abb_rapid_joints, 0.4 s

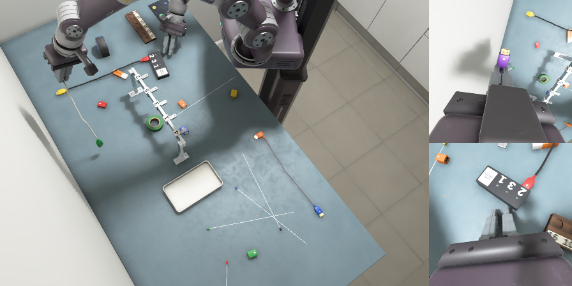R joints -7 36 80 69 123 43 -6, 347 -25 23, 24 60 -76, 93 -37 0, 14. L joints 14 33 9 74 0 41 -67, 611 328 373, 38 10 -92, -72 -58 -37, 6. Torso joints 865. Base. Camera 239 924 1292, -5 -39 -92, -100 2 5
T_ROB_R: MoveAbsJ [-7.2,36.1,79.5,69.1,123.5,42.8,-5.9], vmax, fine, tool0;
T_ROB_R: g_MoveTo 14.5;
T_ROB_L: MoveAbsJ [14.2,32.9,9.2,73.8,0.0,40.6,-67.1], vmax, fine, tool0;
T_ROB_L: g_MoveTo 6.3;
Set_torso [864.8];
Set_base [0.0,0.0,0.0];

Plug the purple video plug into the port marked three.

T_ROB_R: MoveAbsJ [-7.2,36.1,79.5,69.1,123.4,42.9,-5.9], vmax, fine, tool0;
T_ROB_L: MoveAbsJ [5.1,39.2,8.0,66.9,0.5,39.2,-83.4], vmax, fine, tool0;
T_ROB_L: g_MoveTo 0.0;
Set_base [-0.3,0.1,0.0];
